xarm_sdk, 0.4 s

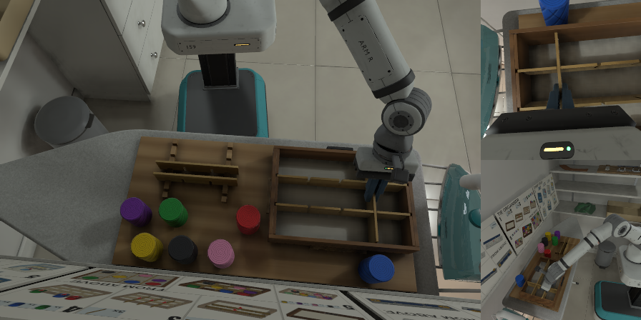R 681 390 928, 42 -5 -91, -12 -99 0, 4. Base. Camera 892 113 1649, -39 -2 -92, 3 100 -3
arm.set_servo_cartesian([680.9, 390.1, 928.3, 179.8, -25.1, -6.6])
arm.set_gripper_position(33)
base.move(0.0, 0.0, 0.0)

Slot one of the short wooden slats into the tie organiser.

arm.set_servo_cartesian([681.1, 390.1, 925.5, 179.6, -25.3, -6.5])
arm.set_gripper_position(157)
base.move(0.2, 0.0, 0.0)
